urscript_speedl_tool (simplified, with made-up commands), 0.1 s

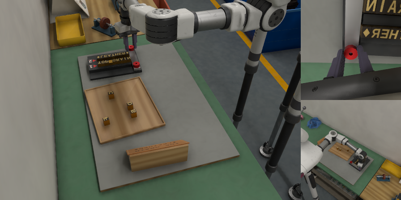R -106 723 1113, 0 100 1, -87 0 -49, 26. Base. Camera 772, -2 68 73, 100 3 0

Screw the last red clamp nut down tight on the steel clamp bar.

speedl(in_tool([0.000, 0.000, 0.000, 0.00, 0.00, 0.00]), a=5)
rq_move(159)
set_base([0.000, 0.000, 0.00])
